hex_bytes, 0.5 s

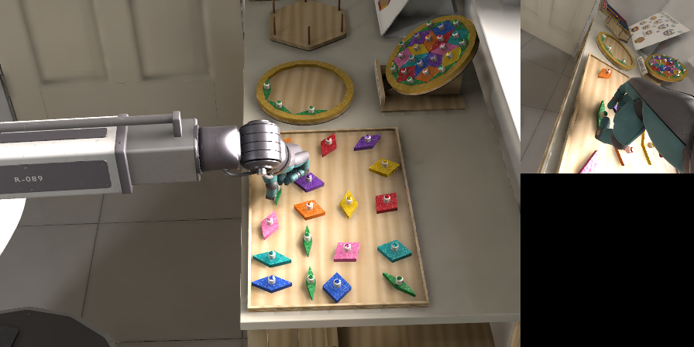R -16 1133 1171, 1 100 0, 35 0 94, 5, tips 17 31 104, 18 64 105, 6 36 86, -9 31 78, -18 32 70. Camera 1154, -3 68 73, 100 4 0

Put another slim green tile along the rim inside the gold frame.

7F8803867800800800FFF80080E8058067BB7F4800800800800800800800800800
